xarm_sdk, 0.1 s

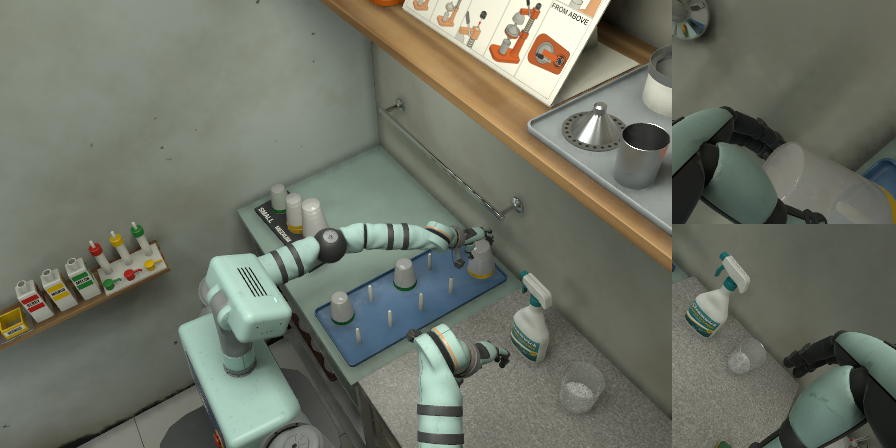R 412 -299 439, 0 0 -100, 100 0 0, 81, tips 13 -10 103, 18 89 104, 3 90 105. L 784 143 125, 31 1 -95, -95 -4 -31, 53, tips 13 -6 104, 18 -72 105, 3 -72 105. Base. Camera 5 -737 1478, 26 64 -72, 87 -48 -12
right.set_servo_cartesian([411.7, -298.7, 438.5, -179.8, -0.2, 90.1])
right.set_gripper_position(850)
right.move_thumb(12.6, -10.3, 103.3)
right.move_index(17.8, 89.0, 104.3)
right.move_middle(3.4, 89.6, 105.3)
left.set_servo_cartesian([784.4, 143.3, 124.8, -162.1, 0.0, -87.5])
left.set_gripper_position(559)
left.move_thumb(13.0, -6.0, 104.5)
left.move_index(17.7, -71.6, 104.9)
left.move_middle(3.1, -71.6, 104.7)
base.move(0.0, 0.0, 0.0)

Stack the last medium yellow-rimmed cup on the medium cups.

right.set_servo_cartesian([410.6, -298.8, 438.8, -179.8, -0.2, 90.1])
left.set_servo_cartesian([773.9, 156.6, 164.9, -162.2, 0.1, -85.7])
left.set_gripper_position(401)
left.move_thumb(13.8, -21.0, 103.5)
left.move_index(17.7, -61.7, 104.9)
left.move_middle(3.2, -65.7, 104.7)
